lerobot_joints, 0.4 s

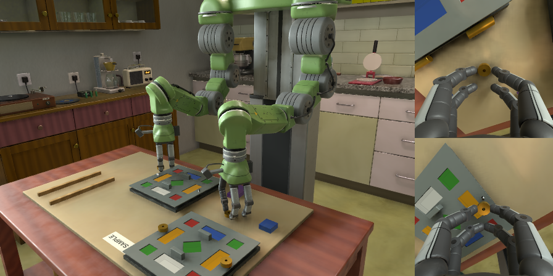R joints -11 -25 71 68 63 -152 -158, 444 -129 65, 0 0 -100, -62 -79 0, 18, tips 18 -17 146, 18 17 146, -18 6 143, -18 -6 142. L joints -1 -23 81 44 45 -127 107, 483 192 29, 0 0 -100, -49 -87 0, 26, tips 19 21 147, 18 -21 147, -18 -20 147, -18 21 147. Torso joints 657. Base. Camera 1101 660 480, -71 -64 -30, -66 75 -3
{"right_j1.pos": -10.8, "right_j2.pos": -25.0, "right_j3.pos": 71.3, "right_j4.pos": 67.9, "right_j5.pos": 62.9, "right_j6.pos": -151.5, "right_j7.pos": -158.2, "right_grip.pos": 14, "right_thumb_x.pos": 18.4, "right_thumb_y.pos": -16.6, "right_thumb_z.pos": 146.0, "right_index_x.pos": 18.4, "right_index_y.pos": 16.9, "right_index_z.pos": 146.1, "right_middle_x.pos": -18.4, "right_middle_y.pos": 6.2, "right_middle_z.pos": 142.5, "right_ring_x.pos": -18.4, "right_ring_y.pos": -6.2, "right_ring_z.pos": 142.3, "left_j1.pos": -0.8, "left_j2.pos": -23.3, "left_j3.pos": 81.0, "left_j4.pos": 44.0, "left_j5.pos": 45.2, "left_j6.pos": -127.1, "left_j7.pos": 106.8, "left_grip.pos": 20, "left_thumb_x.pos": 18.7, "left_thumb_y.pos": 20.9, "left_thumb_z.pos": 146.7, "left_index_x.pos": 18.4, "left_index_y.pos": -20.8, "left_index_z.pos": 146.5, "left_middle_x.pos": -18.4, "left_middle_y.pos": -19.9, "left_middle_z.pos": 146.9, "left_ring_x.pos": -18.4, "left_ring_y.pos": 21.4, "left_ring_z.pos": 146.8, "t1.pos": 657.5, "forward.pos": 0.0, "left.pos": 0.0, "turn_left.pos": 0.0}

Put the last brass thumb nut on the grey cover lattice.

{"right_j1.pos": -10.8, "right_j2.pos": -25.0, "right_j3.pos": 71.3, "right_j4.pos": 67.9, "right_j5.pos": 62.8, "right_j6.pos": -151.6, "right_j7.pos": -158.2, "right_grip.pos": 2, "right_thumb_x.pos": 18.4, "right_thumb_y.pos": -5.2, "right_thumb_z.pos": 141.2, "right_index_x.pos": 18.4, "right_index_y.pos": 1.0, "right_index_z.pos": 140.2, "right_middle_x.pos": -18.4, "right_middle_y.pos": 1.2, "right_middle_z.pos": 140.3, "right_ring_x.pos": -18.4, "right_ring_y.pos": -1.3, "right_ring_z.pos": 140.4, "left_j1.pos": -0.7, "left_j2.pos": -23.3, "left_j3.pos": 80.6, "left_j4.pos": 44.1, "left_j5.pos": 44.9, "left_j6.pos": -126.6, "left_j7.pos": 106.4, "left_grip.pos": 4, "left_thumb_x.pos": 18.7, "left_thumb_y.pos": 16.3, "left_thumb_z.pos": 145.4, "left_index_x.pos": 18.4, "left_index_y.pos": -12.2, "left_index_z.pos": 144.7, "left_middle_x.pos": -18.4, "left_middle_y.pos": -13.5, "left_middle_z.pos": 144.8, "left_ring_x.pos": -18.4, "left_ring_y.pos": 14.2, "left_ring_z.pos": 144.8, "t1.pos": 657.5, "forward.pos": 0.1, "left.pos": 0.2, "turn_left.pos": 0.0}
